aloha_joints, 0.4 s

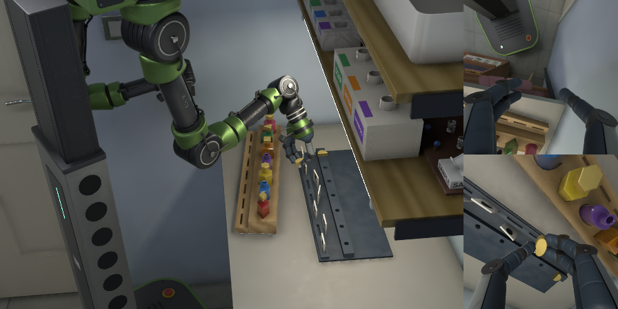R joints -12 8 92 -39 -97 -97, 519 -197 927, -1 2 -100, -22 97 2, 12, tips 0 -16 145, 12 15 146, -12 12 146. L joints -23 -21 122 -41 -99 -96, 335 191 939, 0 1 -100, 38 93 0, 60, tips 0 39 145, 12 -38 146, -12 -38 146. Torso joints 756. Base. Camera -474 -1446 2108, 42 69 -59, 84 -55 -5
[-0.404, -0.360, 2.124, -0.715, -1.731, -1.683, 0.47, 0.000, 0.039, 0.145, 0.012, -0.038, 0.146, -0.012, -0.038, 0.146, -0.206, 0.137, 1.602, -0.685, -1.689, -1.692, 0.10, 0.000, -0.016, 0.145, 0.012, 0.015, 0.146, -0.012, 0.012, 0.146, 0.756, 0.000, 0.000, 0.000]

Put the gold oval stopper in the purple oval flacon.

[-0.404, -0.360, 2.124, -0.714, -1.731, -1.683, 0.48, 0.000, 0.040, 0.145, 0.012, -0.038, 0.146, -0.012, -0.038, 0.146, -0.276, 0.054, 1.745, -0.634, -1.560, -1.950, 0.00, 0.000, -0.005, 0.141, 0.012, 0.006, 0.143, -0.012, 0.004, 0.143, 0.756, 0.000, 0.000, 0.000]
